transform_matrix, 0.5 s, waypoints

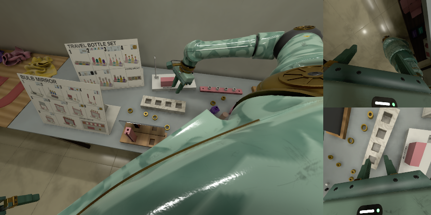R 378 -333 168, 5 30 -95, 98 -20 -1, 38. L 271 398 187, 0 -1 -100, 0 -100 1, 110. Base. Head -35 60. Camera 91 -38 658, 41 -29 -87, -57 -82 0
right matrix: 0.199 0.979 0.048 0.378 0.932 -0.205 0.298 -0.333 0.301 -0.014 -0.953 0.168; gripper: 0.038
left matrix: 1.000 0.000 0.005 0.271 0.000 -1.000 -0.006 0.398 0.005 0.006 -1.000 0.187; gripper: 0.110
base: 0.000 0.000 0.000
head: -0.610 1.047

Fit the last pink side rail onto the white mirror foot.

right matrix: 0.200 0.979 0.047 0.378 0.932 -0.204 0.298 -0.333 0.301 -0.015 -0.953 0.168
base: -0.015 -0.011 0.105
